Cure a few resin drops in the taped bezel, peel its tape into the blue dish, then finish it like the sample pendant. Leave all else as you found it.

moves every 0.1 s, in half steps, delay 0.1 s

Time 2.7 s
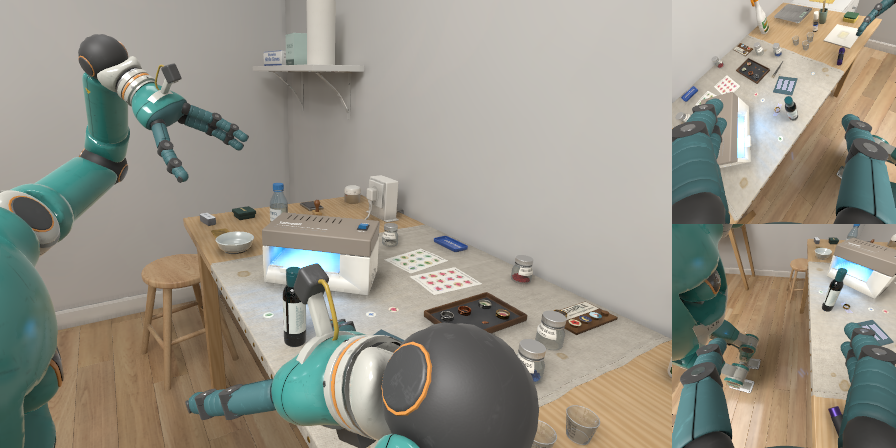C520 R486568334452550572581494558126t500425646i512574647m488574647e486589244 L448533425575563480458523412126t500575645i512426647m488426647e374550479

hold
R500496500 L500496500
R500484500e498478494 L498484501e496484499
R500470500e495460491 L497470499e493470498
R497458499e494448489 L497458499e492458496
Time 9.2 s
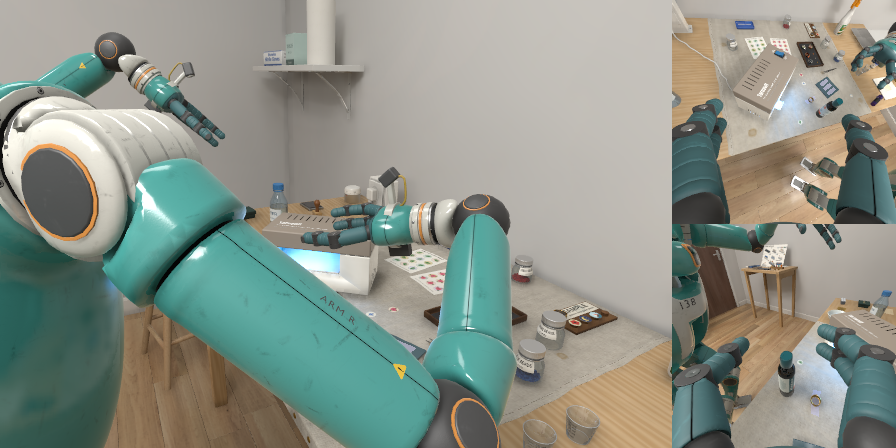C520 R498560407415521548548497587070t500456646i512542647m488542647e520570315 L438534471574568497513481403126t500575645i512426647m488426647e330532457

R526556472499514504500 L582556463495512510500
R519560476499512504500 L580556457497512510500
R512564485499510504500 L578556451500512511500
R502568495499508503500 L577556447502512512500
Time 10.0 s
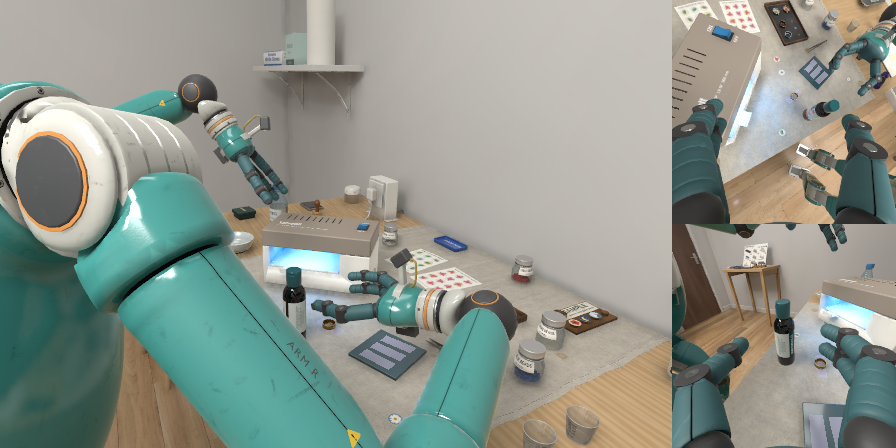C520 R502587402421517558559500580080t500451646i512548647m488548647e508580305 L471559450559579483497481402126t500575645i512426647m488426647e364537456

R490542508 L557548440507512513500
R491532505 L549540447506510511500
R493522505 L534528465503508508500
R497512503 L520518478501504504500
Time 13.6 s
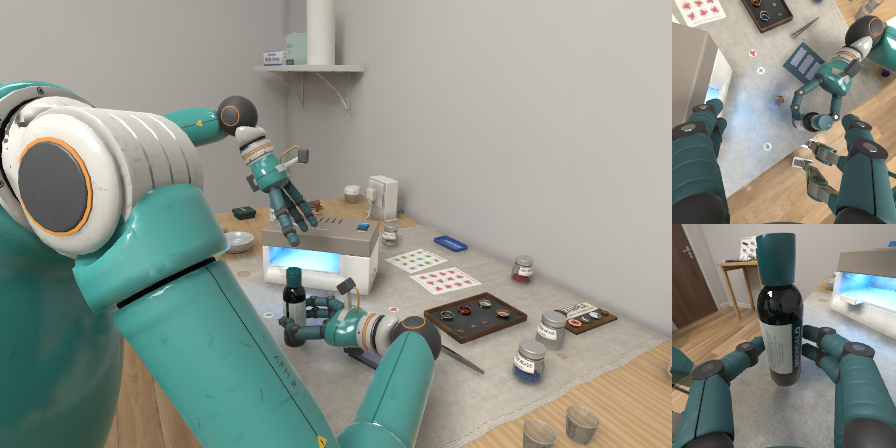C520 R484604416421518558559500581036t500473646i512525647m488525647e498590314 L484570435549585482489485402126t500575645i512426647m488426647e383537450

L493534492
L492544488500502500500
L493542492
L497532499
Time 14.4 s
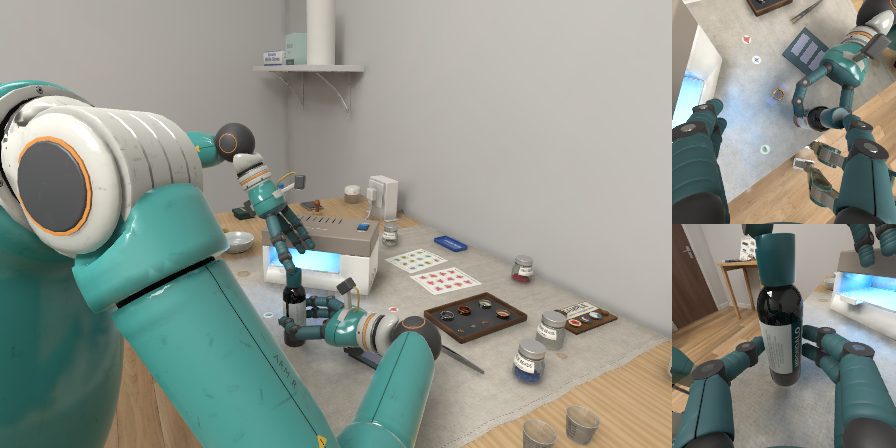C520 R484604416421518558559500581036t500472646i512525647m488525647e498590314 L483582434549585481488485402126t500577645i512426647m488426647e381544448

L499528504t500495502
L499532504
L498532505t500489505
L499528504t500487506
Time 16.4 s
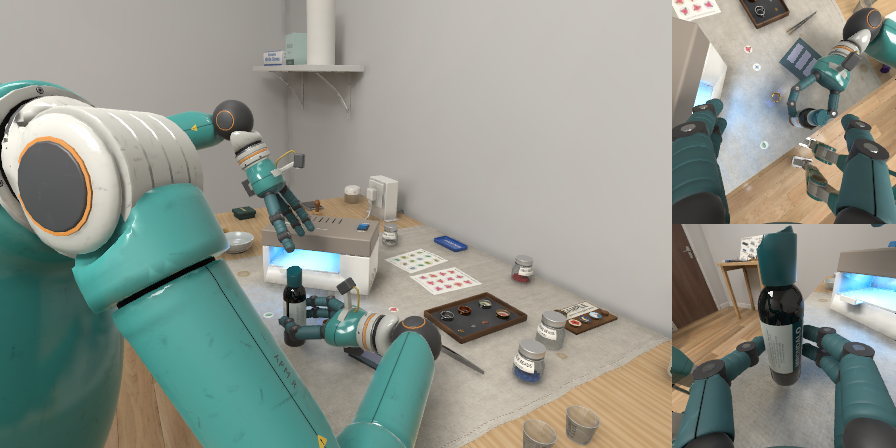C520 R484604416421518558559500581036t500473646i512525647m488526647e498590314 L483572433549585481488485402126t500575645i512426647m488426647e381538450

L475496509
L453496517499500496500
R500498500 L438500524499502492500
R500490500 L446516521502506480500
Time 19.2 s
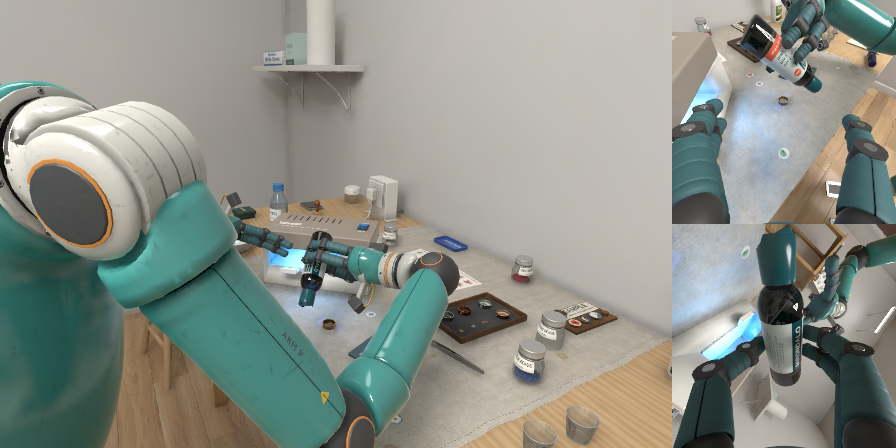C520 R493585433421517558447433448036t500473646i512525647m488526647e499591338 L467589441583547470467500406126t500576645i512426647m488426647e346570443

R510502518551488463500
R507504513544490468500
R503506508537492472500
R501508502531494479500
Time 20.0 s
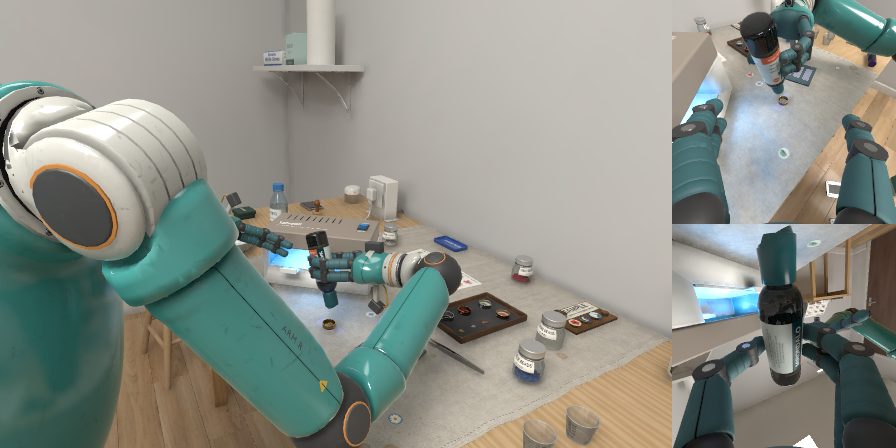C520 R495586437421517559440494420036t500473646i512525647m488526647e498591343 L467589441583547470467500406126t500576645i512426647m488426647e346570443

R500500500502500499500
hold
R500500500
hold
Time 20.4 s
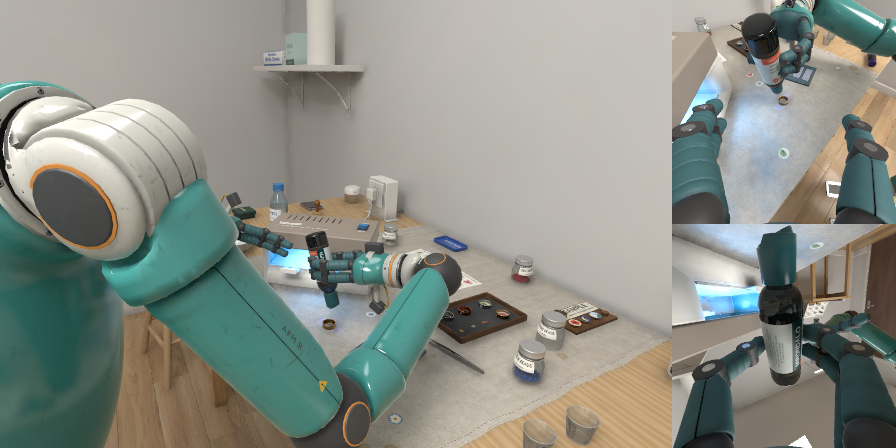C520 R495587437421517559440497420036t500473646i512525647m488526647e498591343 L467589441583547470467500406126t500576645i512426647m488426647e346570443

hold
Rt500511496i500489496m500489497
Rt500519493i500483494m500484495
Rt500521492i500482493m500482494
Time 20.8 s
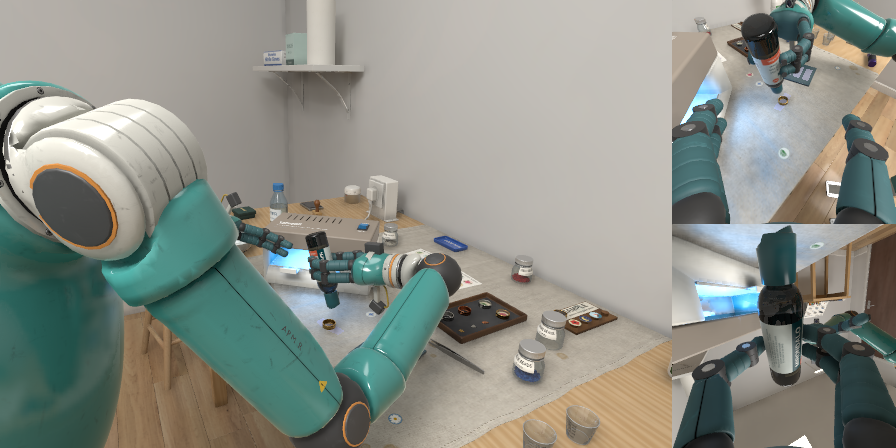C520 R495587437421517559440497420035t500473645i512524647m488525647e498591343 L467589441583547470467500406126t500576645i512426647m488426647e346570443

Rt500522492i500483494
Rt500521493m500483495
hold
hold
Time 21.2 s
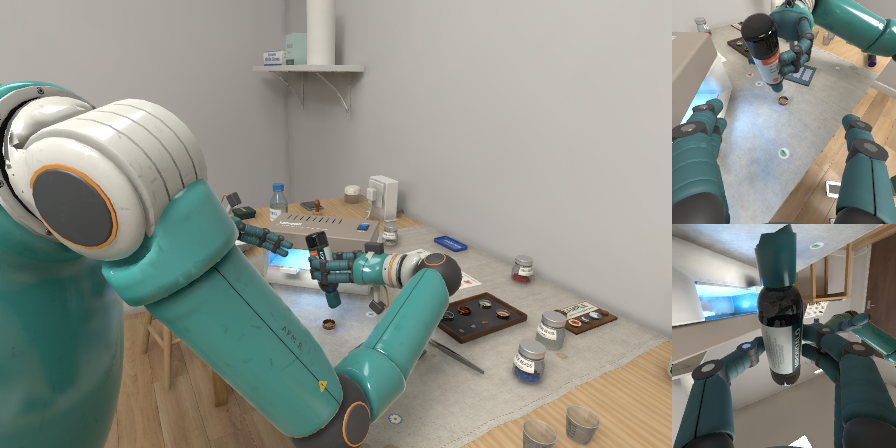C520 R495587437421517559440497420033t500474645i512524646m488524646e498591343 L467589441583547470467500406126t500576645i512426647m488426647e346570443

hold
hold
hold
hold
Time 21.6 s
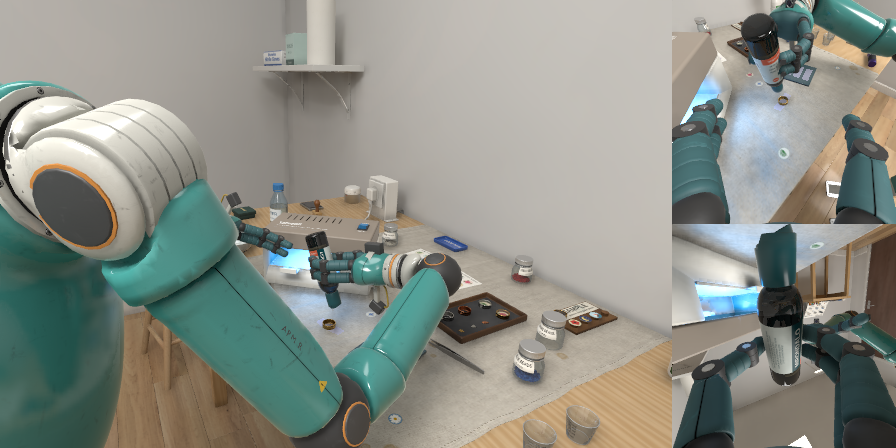C520 R495587437421517559440497420033t500474645i512524646m488524646e498591343 L467589441583547470467500406126t500576645i512426647m488426647e346570443

hold
hold
hold
hold
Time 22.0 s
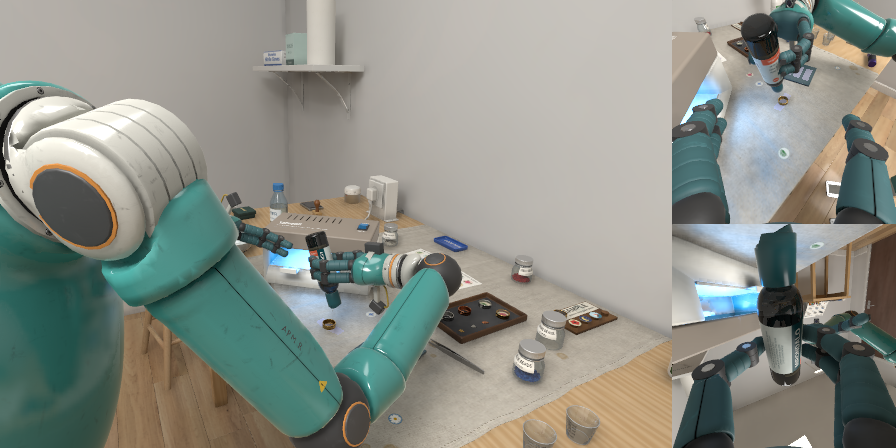C520 R495587437421517559440497420033t500474645i512524646m488524646e498591343 L467589441583547470467500406126t500576645i512426647m488426647e346570443

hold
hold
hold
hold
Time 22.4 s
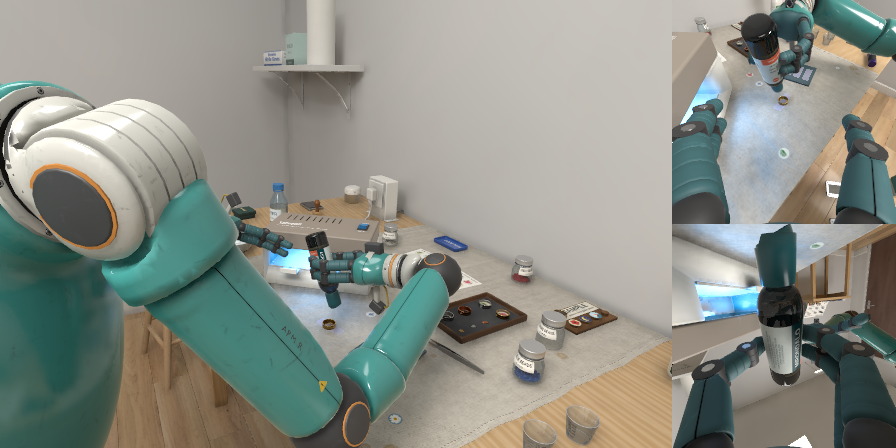C520 R495587437421517559440497420033t500474645i512524646m488524646e498591343 L467589441583547470467500406126t500576645i512426647m488426647e346570443

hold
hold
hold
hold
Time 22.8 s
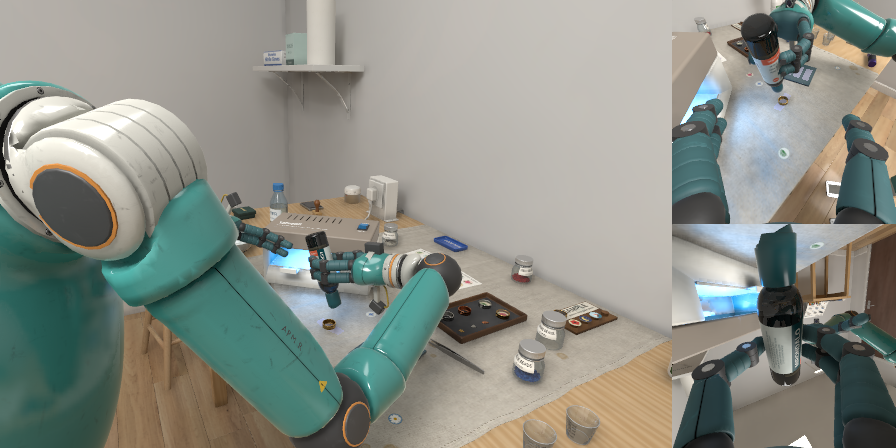C520 R495587437421517559440497420033t500474645i512524646m488524646e498591343 L467589441583547470467500406126t500576645i512426647m488426647e346570443

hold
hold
Rt500524491i500481494m500481494
Rt500525490i500480493m500480493
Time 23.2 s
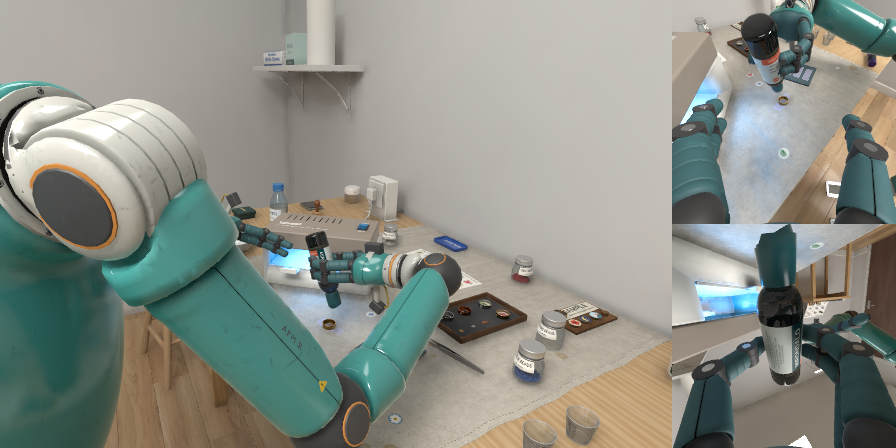C520 R495587437421517559440497420033t500474645i512524646m488524646e498591343 L467589441583547470467500406126t500576645i512426647m488426647e346570443

hold
hold
hold
hold
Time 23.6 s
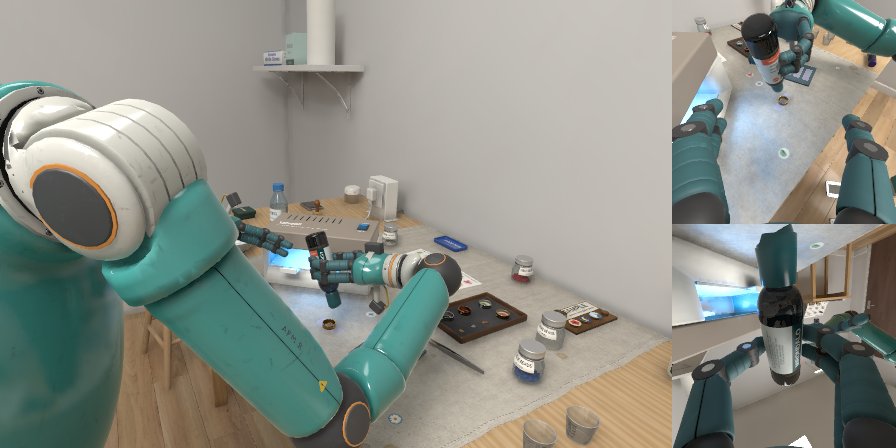C520 R495587437421517559440497420033t500474645i512524646m488524646e498591343 L467589441583547470467500406126t500576645i512426647m488426647e346570443

hold
hold
hold
hold
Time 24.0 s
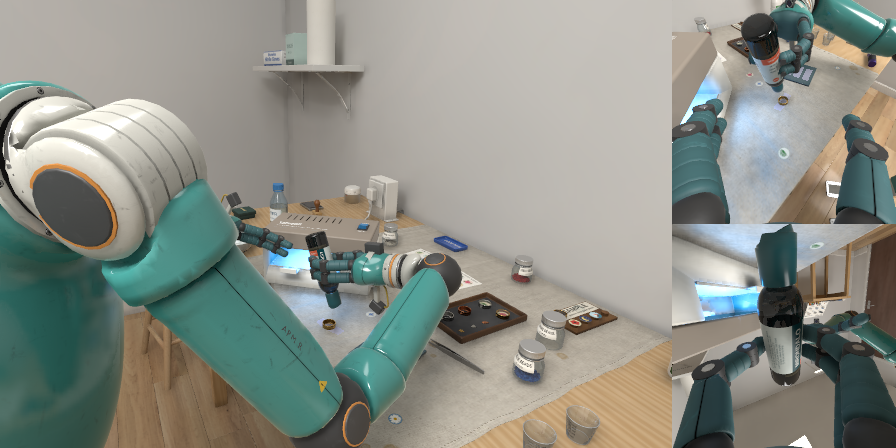C520 R495587437421517559440497420033t500474645i512524646m488524646e498591343 L467589441583547470467500406126t500576645i512426647m488426647e346570443

hold
hold
Rt500519493i500484495m500484495
Rt500516495i500487496m500487496
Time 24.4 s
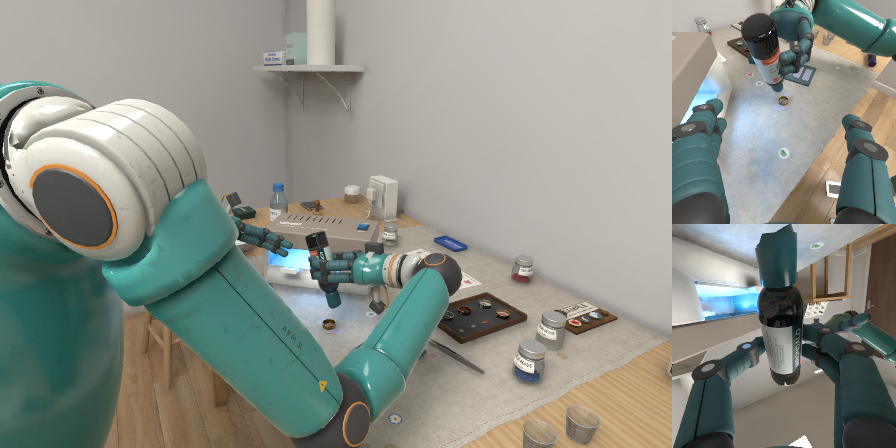C520 R495587437421517559440497420033t500474645i512524646m488524646e498591343 L467589441583547470467500406126t500576645i512426647m488426647e346570443

Rt500513497i500489497m500489497
Rt500511498i500491498m500491498
Rt500510498i500492498m500492498
Rt500509497i500493498m500493498
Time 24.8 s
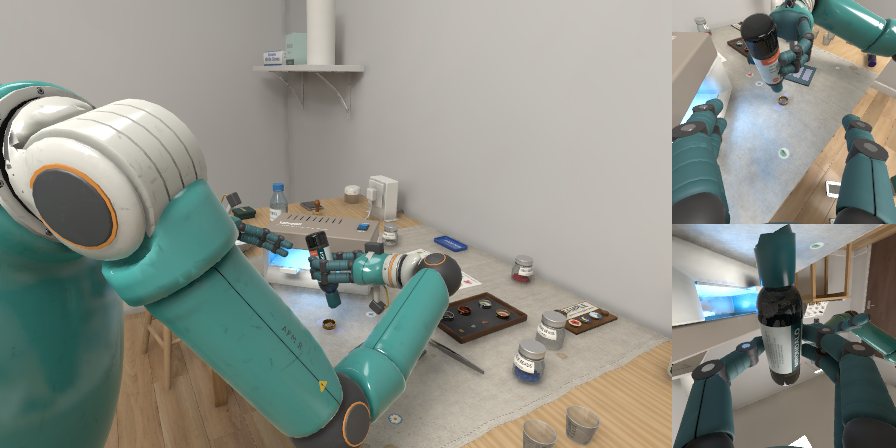C520 R495587437421517559440497420034t500473646i512524646m488524646e498591343 L467589441583547470467500406126t500576645i512426647m488426647e346570443

hold
Rt500508498i500494499m500494499
hold
hold
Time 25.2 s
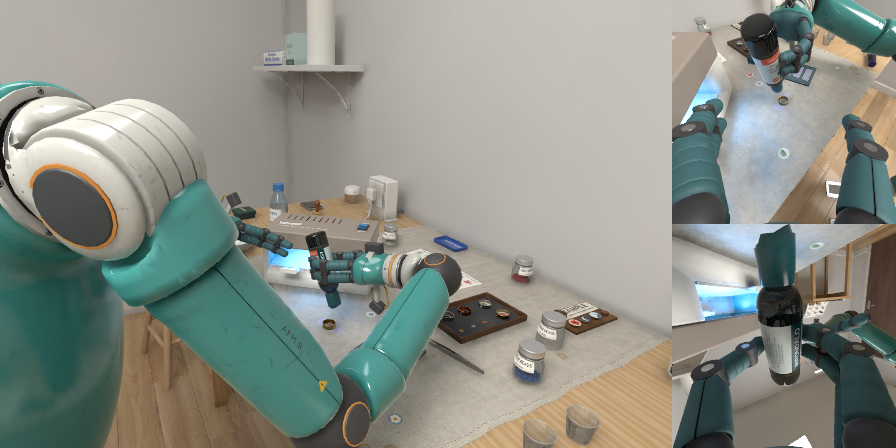C520 R495587437421517559440497420035t500472645i512524646m488525646e498591343 L467589441583547470467500406126t500576645i512426647m488426647e346570443

R500498500496500501500t500507498
R500496500493502505500i500494498
R500494500486504509500
R500494500478504516500m500494499
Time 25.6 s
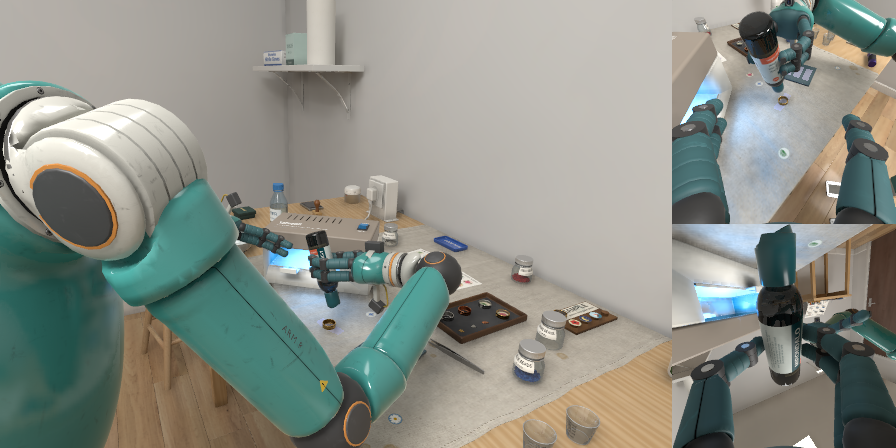C520 R495586437421517559439492421035t500472645i512524646m488525647e498591343 L467589441583547470467500406126t500576645i512426647m488426647e346570443

R499492496472506523500t500507499
R497492492465508527500i500495499
R493494487456510532500
R490498484449510537500
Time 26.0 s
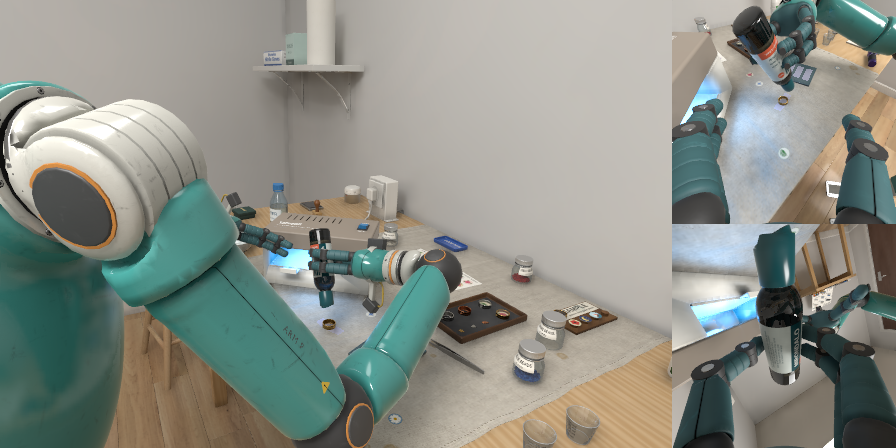C520 R495585436421517559439464429035t500472646i512524646m488525647e499591342 L467589441583547470467500406126t500576645i512426647m488426647e346570443

R489500481444512541500
R489498481441512544500
R488500479439512545500
R488498479441512544500
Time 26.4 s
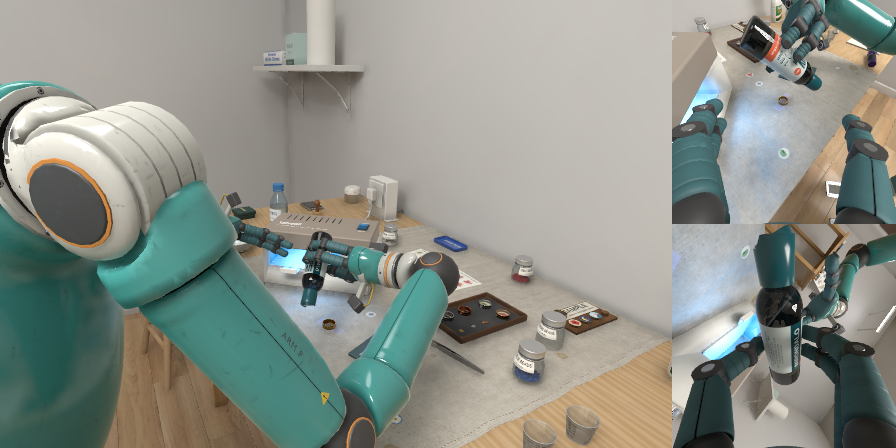C520 R493584432421517559452423458036t500472646i512524646m488525647e499591337 L467589441583547470467500406126t500576645i512426647m488426647e346570443

R490500478441514544500
R491500480439514545500
R489502481439512545500
R489506481441512544500
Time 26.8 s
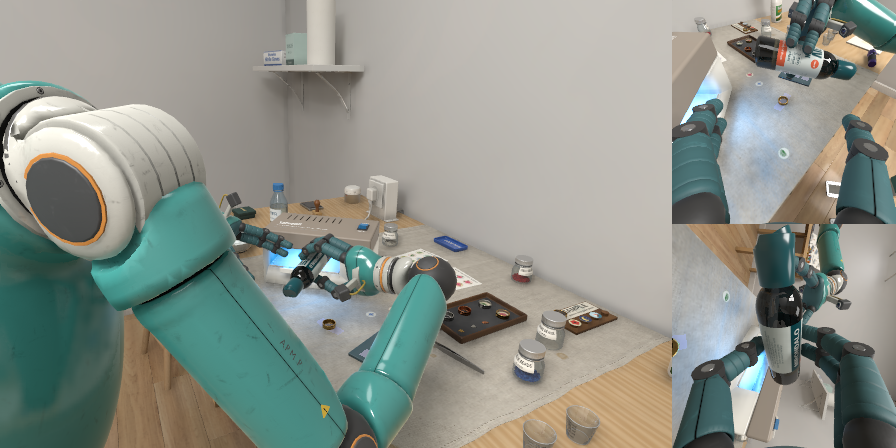C520 R490585427421518559483402507036t500472646i512524646m488525647e499591329 L467589441583547470467500406126t500576645i512426647m488426647e346570443

R489512481441512544500
R491518482439512545500
R491518482439514545500 L502496499501498502500
R490520482439514545500 L504488499501498508500
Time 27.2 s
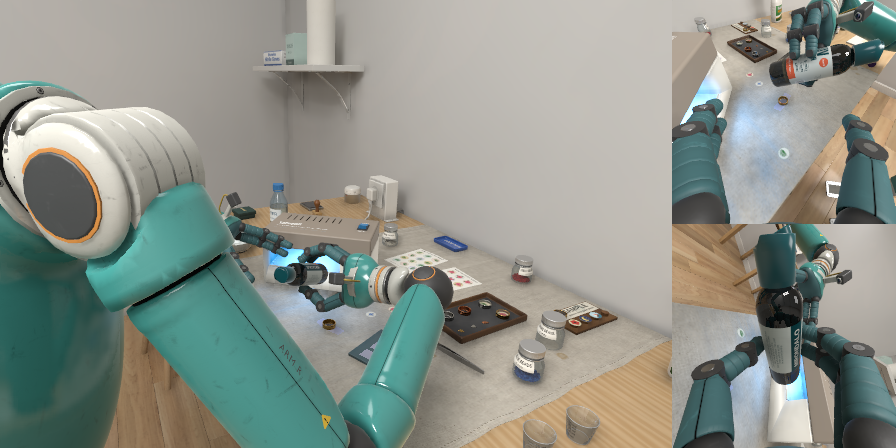C520 R488587423421517558513411544035t500472646i512524646m488525647e499591325 L467589441583547471467500406126t500576645i512426647m488426647e346570443

R490518482441512544500 L505476496500496517500
R491520482441512544500 L508466497498492524500
R491520482441512544500 L509458497498490530500
R492518484444512541500 L511454496499490534500
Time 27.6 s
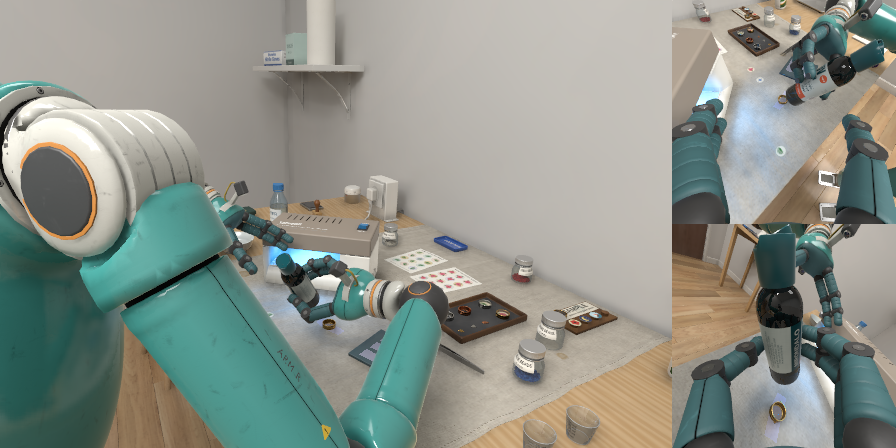C520 R486592419421517558542447573036t500472646i512524646m488525647e499590319 L468583440577558474471495404126t500576645i512426647m488426647e349564447

R493514486451512536500 L513450495500488536500
R493514487457510530500 L513450495501488538500
R494516489464508525500 L518450496499488539500
R495522491473506520500 L527456493497490535500
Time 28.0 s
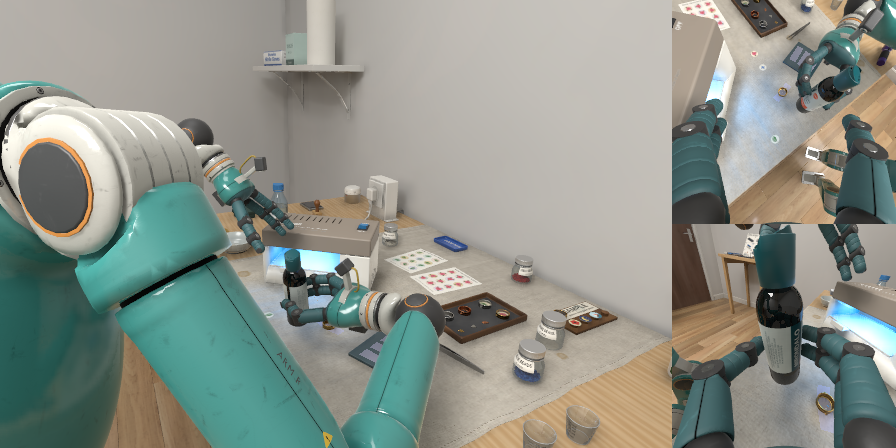C520 R485595417421517559557487581035t500472646i512524646m488525647e500589314 L471573439561577480482488402126t500576645i512426647m488426647e361549453

R496532495485504512500 L547478483500494523500
R499538498 L562500476500496513500
R500534500498500501500 L553510481500498506500
R501522502 L534508488
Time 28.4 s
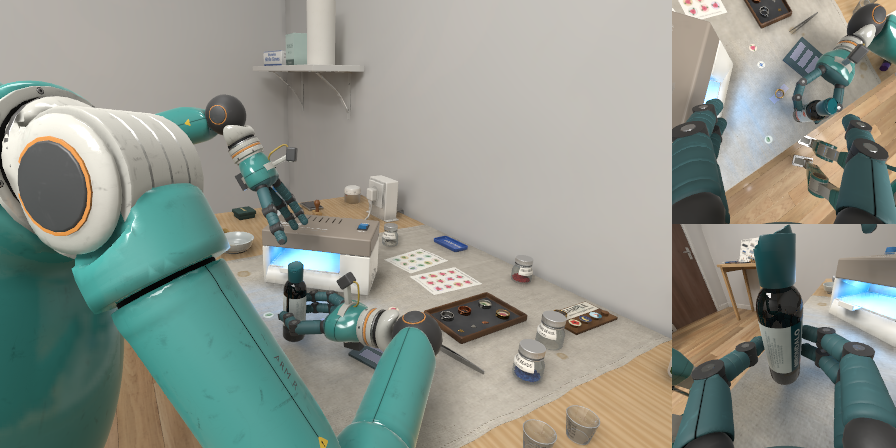C520 R484602416421517559560500580035t500472646i512524646m488525647e498589313 L481570436549585481489485402126t500576645i512426647m488426647e378538452

L515504495
hold
hold
hold
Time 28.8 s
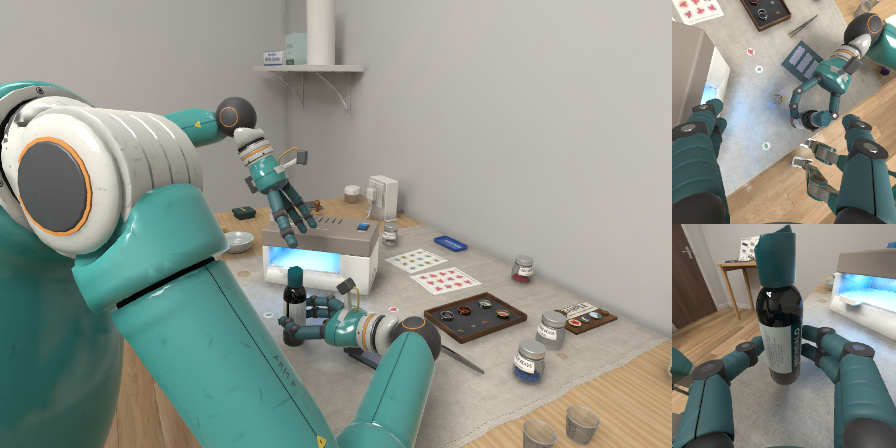C520 R484603416421517559560500580036t500472646i512524646m488525647e498590314 L484570435549585481489485402126t500576645i512426647m488426647e383537450

hold
Rt500511497i500492498m500492498 L503510503
Rt500514496i500490498m500490497 L506522506
Rm500489497 L510536509
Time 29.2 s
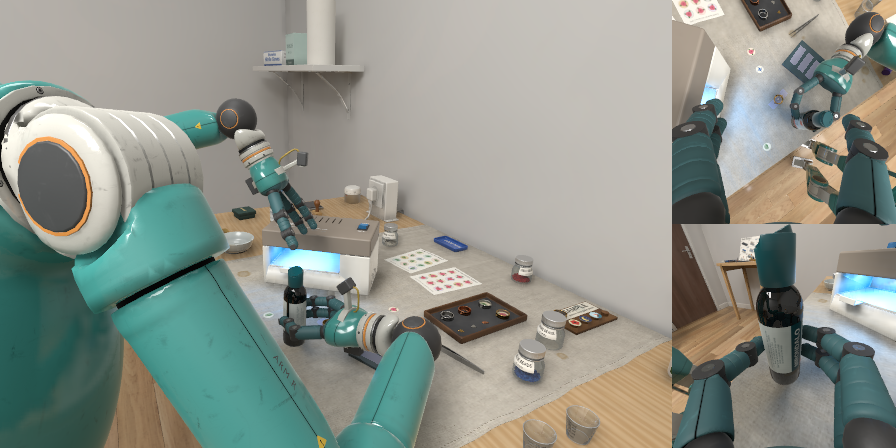C520 R484603416421517559560500580035t500472646i512524646m488525647e498590314 L484572435549585481489485402126t500576645i512426647m488426647e383537450

Rt500514496i500490497 L512542511
L509538507
L504530505
L499524504
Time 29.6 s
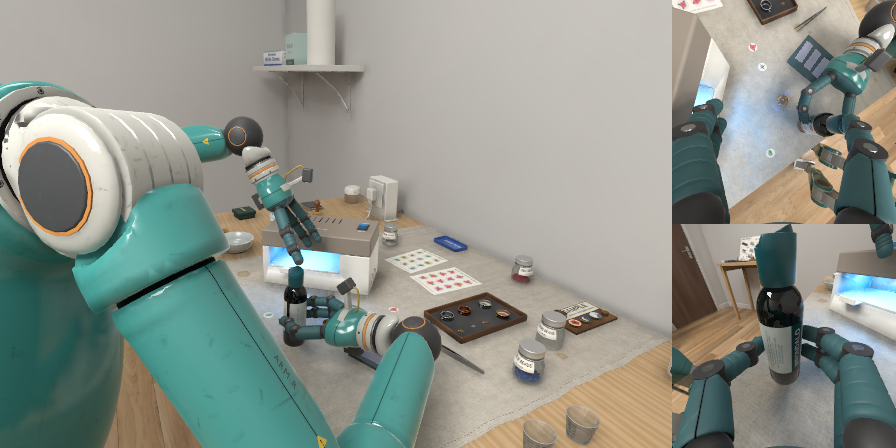C520 R484603416421517559560500580034t500473646i512524646m488524647e498590314 L486580437549585481489485402126t500576645i512426647m488426647e384541448

L499522504
L499522504t500498501
L499528504
L499530504t500494503
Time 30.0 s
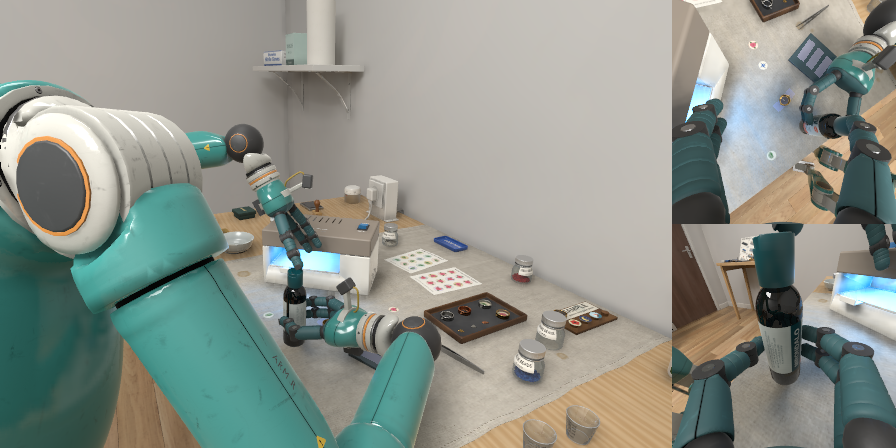C520 R484603416421517559560500580034t500473646i512524646m488524647e498590314 L486582438550584480489483402126t500580643i512426647m488426647e383543448

L499530503t500491504
Lt500488505
Lt500486506
L499514498t500484507
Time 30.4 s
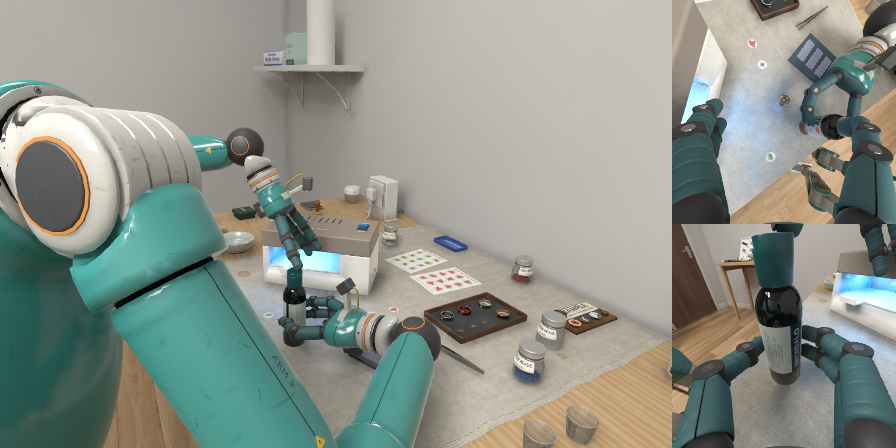C520 R484604416421517559560500580034t500473646i512524646m488524647e498590314 L486584438550584477489480403126t500583642i512426647m488426647e383544447

L499504496t500483507
L497490492t500483507
L497476492t500485506
L497460491
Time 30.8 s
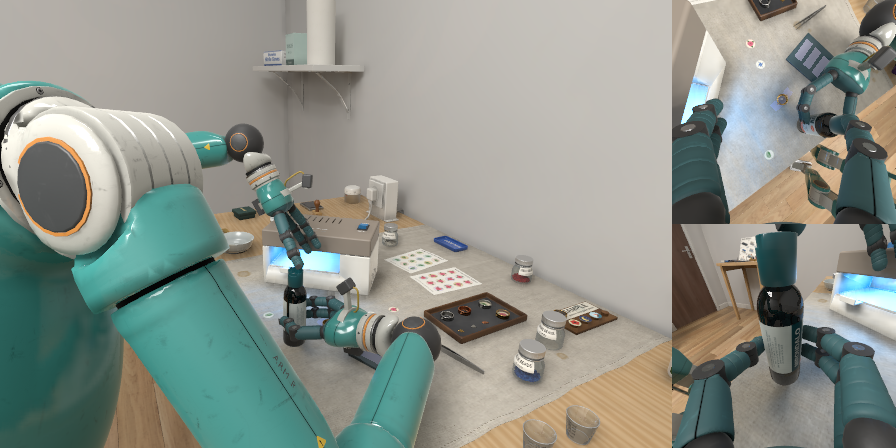C520 R484604416421517559560500580034t500473646i512524646m488524647e498590314 L486581437549585478489481402126t500572647i512426647m488426647e383543448

L496450489t500494502e500478506
L494458489t500506497
L495472493t500510496
L499486496
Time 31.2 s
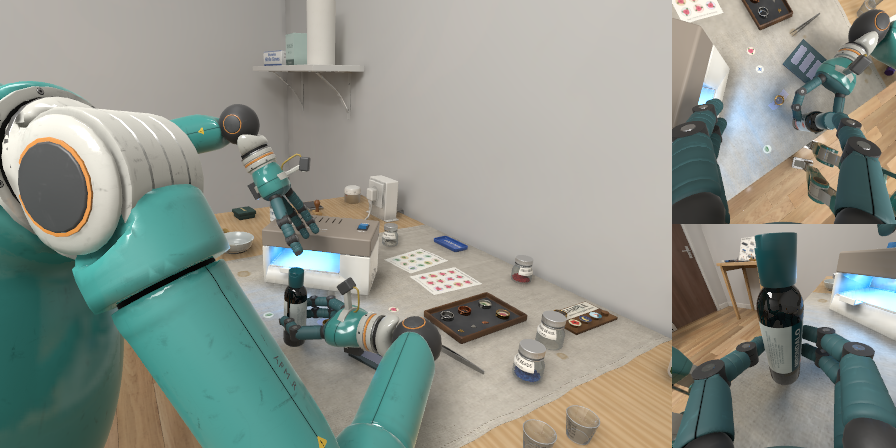C520 R484603416421517559560500580034t500473646i512524646m488524647e498590314 L485573435549585481489485402124t500567648i512426647m488426647e383539449

Lt500506498
hold
hold
hold
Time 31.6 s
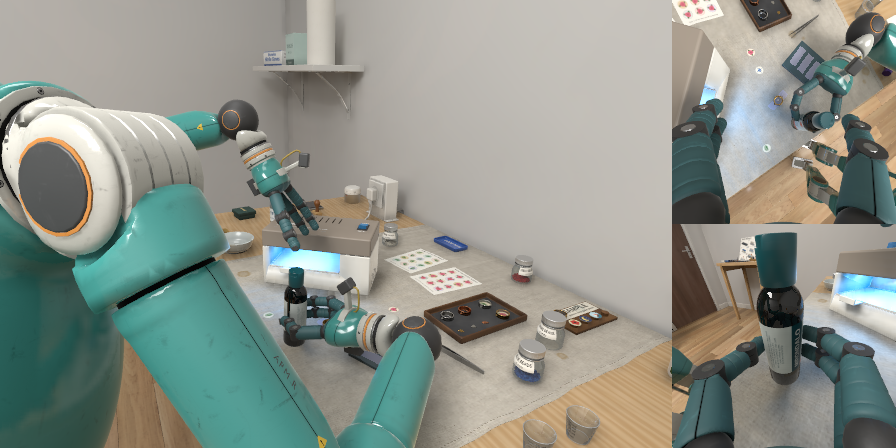C520 R484603416421517559560500580034t500473646i512524646m488524647e498590314 L485572435549585481489485402126t500575645i512426647m488426647e383538449

Rt500511498i500493499m500492498
Rt500497503i500507503m500505502
Rt500475505i500523504m500526504
Rt500459501i500540502m500544501
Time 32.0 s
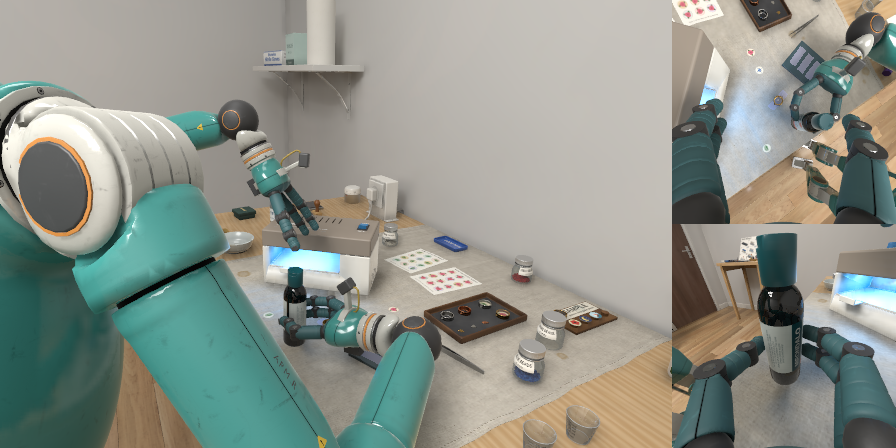C520 R484603416421517559560500580039t500471647i512527648m488527648e498590314 L485572435549585481489485402126t500576645i512426647m488426647e383538449

Rt500460498i500540499m500541499
Ri500529496m500527496
Rt500488497i500515496m500512496
Rt500494498m500505498
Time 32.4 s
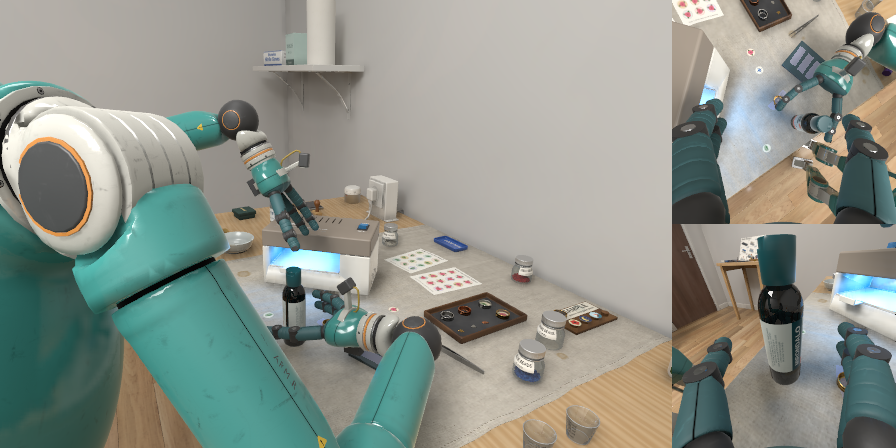C520 R484603416421517559560500580124t500429647i512570648m488571648e498590314 L485572435549585481489485402126t500576645i512426647m488426647e383538449

Rt500495498
hold
Rt500499500
Rt500501500
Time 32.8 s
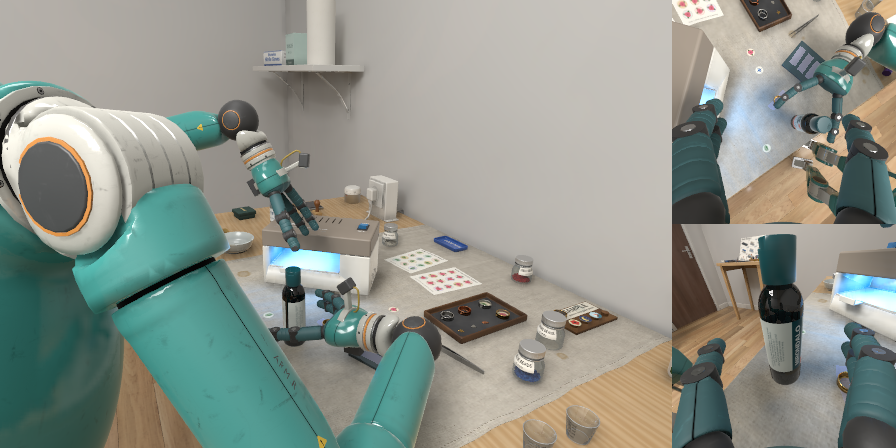C520 R484603416421517559560500580126t500424645i512574647m488574647e498590314 L485572435549585481489485402126t500576645i512426647m488426647e383538449

hold
hold
hold
hold
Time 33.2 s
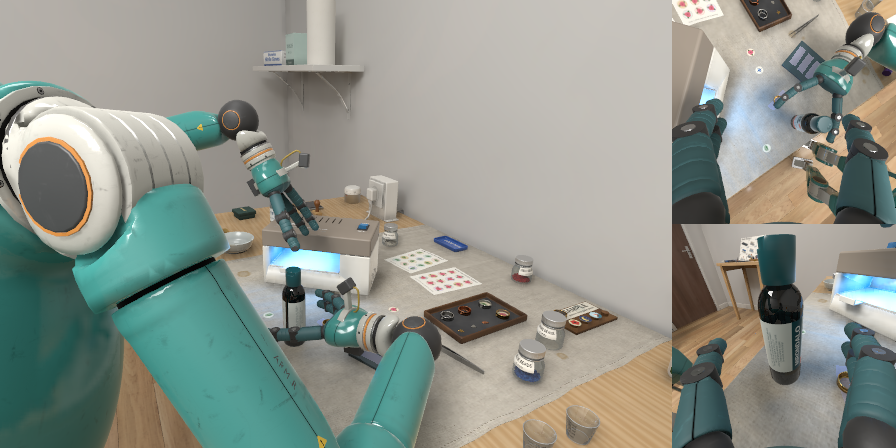C520 R484603416421517559560500580126t500425646i512574647m488574647e498590314 L485572435549585481489485402126t500576645i512426647m488426647e383538449

R503498497t500506500i500494500m500494500 L498500501500498500500t500494500i500506500m500506500
R508496493t500512500i500488500m500488500 L498500501500496500500t500488500i500512500m500512500
R515490488t500511500m500489500 L496500499500492500500t500488500i500512500m500512500
R524484483t500510499i500490499m500490499 L493500498500490500500t500490500i500511500m500511500
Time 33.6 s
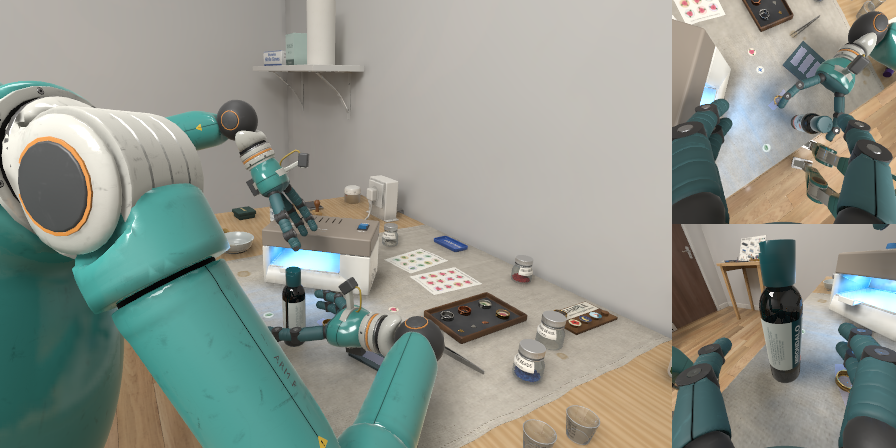C520 R485603415421517559560500580115t500434646i512565647m488565647e498589313 L485572435549585482491485402115t500567646i512435647m488435647e383538449

R532478476t500507499i500490499m500490499 L490500497500486500500t500493500i500511500m500511500
R539474473499500498500t500506500i500489500m500489500 L490500497499482498500t500494500i500511500m500511500
R540474480495498491500t500505500i500488500m500488500 L488500496499478498500t500495500i500511500m500511500
R537476489490496482500t500506500i500488497m500487498 L486500496499474498500t500494500i500511500m500511500
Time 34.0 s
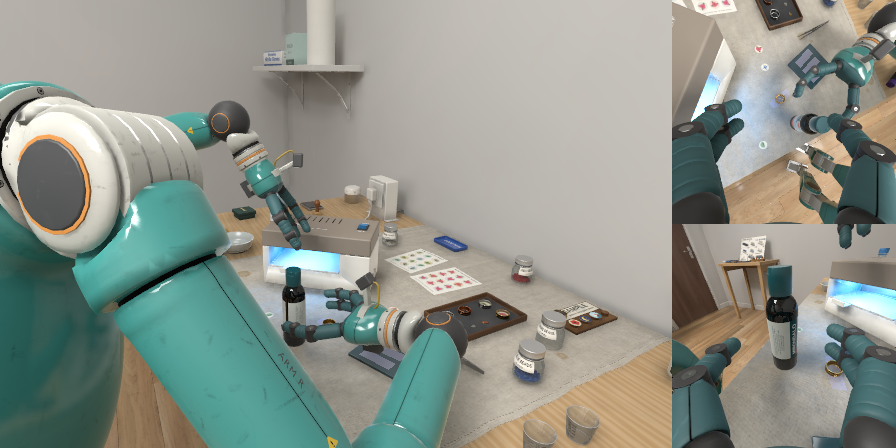C520 R493598410421519559560500580093t500443645i512553647m488553647e501587310 L483572434552585488502485401093t500558646i512448647m488448647e381539450

R529482503486496477500t500507500i500488494m500488494 L483498495500472500500t500493500i500511500m500511500
R519488510485496476500t500508500i500487487m500487488 L483500495500470500500t500492500i500511500m500511500
R514492514484496474500t500509499i500488487m500488486 L483500495499470498500t500491500i500512500m500512500
R514492516484496474500t500509495i500489490m500489490 L482500496499470498500t500491500i500512500m500512500
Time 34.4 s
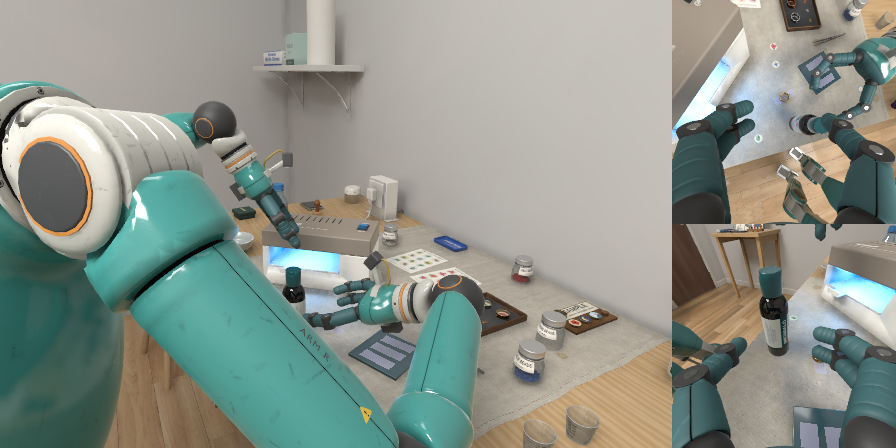C520 R498595410424538553557498582068t500451645i512536638m488536638e510580311 L479571434554584499523485404072t500550646i512460647m488460647e378539451

R514490516486496473500t500509492i500497496m500497495 L482500496500470500500t500491500i500512500m500512500
R512492515486496473500t500510488i500498498m500497498 L484504497500470500500t500491500i500511500m500511500
R512492515484496474500t500512488i500498499 L486506496499472498500t500489500i500506500m500506500
R512492517484496474500t500509493i500499500m500499500 L485508499499472498500t500488500i500505500m500505500
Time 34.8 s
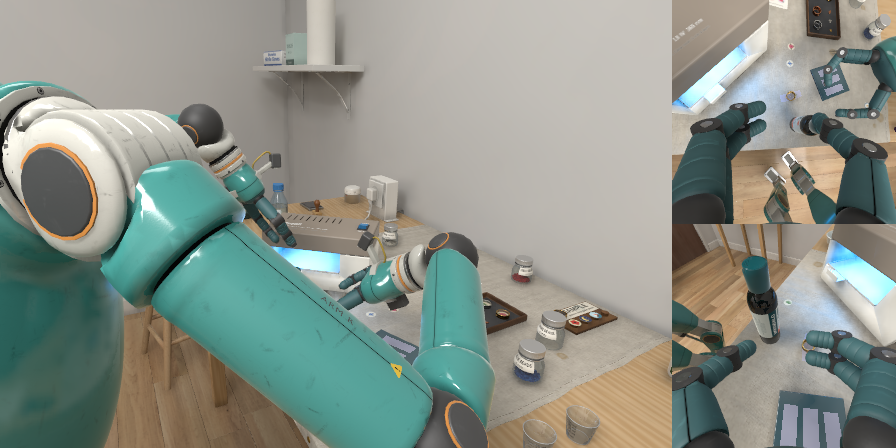C520 R501594414432558546554496584049t500464636i512529631m488529631e518572315 L476572433553584511543484411048t500539646i512474647m488474647e376541452

R510494518484496474500t500501503i500497499m500497499 L485510501500470500500t500487500
R508496516484496474500t500494505i500499500m500499500 L486512503500470500500t500498499i500504499m500504499
R503498516484496474500t500500498 L487514505500470500500t500495498i500506498m500506498
R500502517484496474500t500503495 L487518507499470498500t500497500i500500499m500500499
